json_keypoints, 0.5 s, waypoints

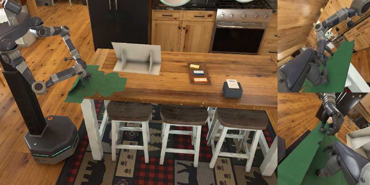R 503 -28 17, 1 0 -100, 1 100 1, 48, tips 15 4 124, 14 90 126, 6 44 70, -10 40 62, -21 40 56. L 458 48 54, 36 -53 -77, -44 63 -64, 17, tips 18 -24 106, 17 -70 107, 6 -44 74, -10 -41 66, -22 -39 60. Base. Camera 1146 -1554 1170, -10 78 -62, 99 11 -2
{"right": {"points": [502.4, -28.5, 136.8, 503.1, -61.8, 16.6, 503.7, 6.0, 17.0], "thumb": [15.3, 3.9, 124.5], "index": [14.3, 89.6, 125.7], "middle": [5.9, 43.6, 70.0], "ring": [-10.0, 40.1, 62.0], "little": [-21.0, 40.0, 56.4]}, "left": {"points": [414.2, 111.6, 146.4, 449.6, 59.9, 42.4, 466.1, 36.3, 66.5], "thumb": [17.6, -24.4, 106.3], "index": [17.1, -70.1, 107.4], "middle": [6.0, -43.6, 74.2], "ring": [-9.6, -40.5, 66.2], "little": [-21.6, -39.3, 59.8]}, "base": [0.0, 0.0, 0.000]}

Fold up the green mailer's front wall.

{"right": {"points": [504.6, -29.4, 118.3, 504.1, -56.5, -1.5, 504.5, -3.5, -1.8], "thumb": [15.4, 7.9, 125.2], "index": [15.1, 87.2, 126.2], "middle": [6.9, 43.6, 66.1], "ring": [-9.9, 41.0, 57.7], "little": [-21.5, 40.7, 52.9]}, "left": {"points": [342.9, 124.8, 157.2, 375.0, 78.6, 43.8, 407.9, 31.9, 100.8], "thumb": [3.7, 7.1, 122.1], "index": [15.1, -92.6, 125.0], "middle": [6.0, -43.7, 74.2], "little": [-21.5, -39.3, 59.9]}, "base": [0.2, 0.0, 0.000]}
